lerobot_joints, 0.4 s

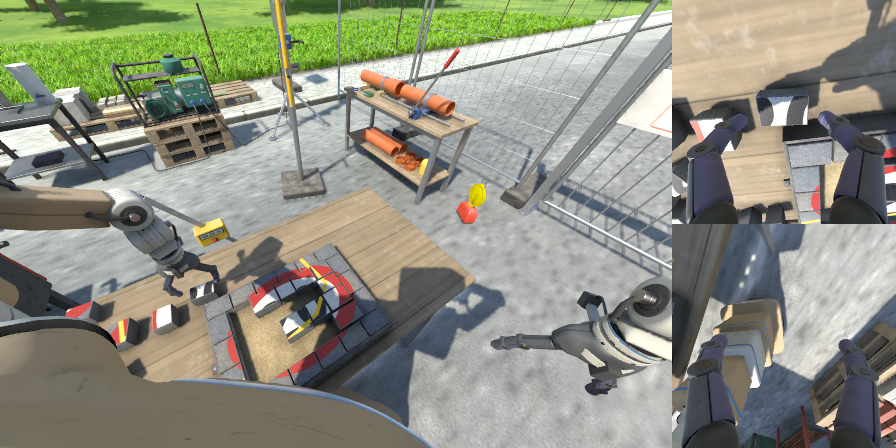R joints 107 46 -118 126 -70 0 -95, 307 -296 1007, 0 0 -100, -14 -99 0, 126, tips 0 -74 146, 0 74 147. L joints 85 79 -124 99 -51 -6 -116, 250 522 872, 0 0 -100, 72 -69 0, 84, tips 0 49 146, 0 -52 147. Torso joints 615. Base. Camera 90 29 1484, 64 24 -73, 35 -94 0
{"right_j1.pos": 107.1, "right_j2.pos": 46.2, "right_j3.pos": -118.1, "right_j4.pos": 126.4, "right_j5.pos": -70.5, "right_j6.pos": 0.1, "right_j7.pos": -94.6, "right_grip.pos": 100, "right_thumb_x.pos": 0.0, "right_thumb_y.pos": -74.5, "right_thumb_z.pos": 146.1, "right_index_x.pos": 0.0, "right_index_y.pos": 73.8, "right_index_z.pos": 146.7, "left_j1.pos": 85.3, "left_j2.pos": 79.0, "left_j3.pos": -124.5, "left_j4.pos": 98.6, "left_j5.pos": -51.0, "left_j6.pos": -6.4, "left_j7.pos": -116.3, "left_grip.pos": 67, "left_thumb_x.pos": 0.0, "left_thumb_y.pos": 49.0, "left_thumb_z.pos": 146.3, "left_index_x.pos": 0.0, "left_index_y.pos": -52.0, "left_index_z.pos": 146.5, "t1.pos": 614.7, "forward.pos": 0.0, "left.pos": 0.0, "turn_left.pos": 0.0}

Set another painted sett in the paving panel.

{"right_j1.pos": 107.2, "right_j2.pos": 46.3, "right_j3.pos": -118.0, "right_j4.pos": 126.5, "right_j5.pos": -70.5, "right_j6.pos": 0.1, "right_j7.pos": -94.6, "right_grip.pos": 100, "right_thumb_x.pos": 0.0, "right_thumb_y.pos": -74.4, "right_thumb_z.pos": 146.1, "right_index_x.pos": 0.0, "right_index_y.pos": 73.6, "right_index_z.pos": 146.8, "left_j1.pos": 75.4, "left_j2.pos": 76.1, "left_j3.pos": -120.2, "left_j4.pos": 94.2, "left_j5.pos": -45.4, "left_j6.pos": -6.6, "left_j7.pos": -117.6, "left_grip.pos": 54, "left_thumb_x.pos": 0.0, "left_thumb_y.pos": 43.8, "left_thumb_z.pos": 146.2, "left_index_x.pos": 0.0, "left_index_y.pos": -41.0, "left_index_z.pos": 146.5, "t1.pos": 614.4, "forward.pos": 0.0, "left.pos": 0.0, "turn_left.pos": 0.0}
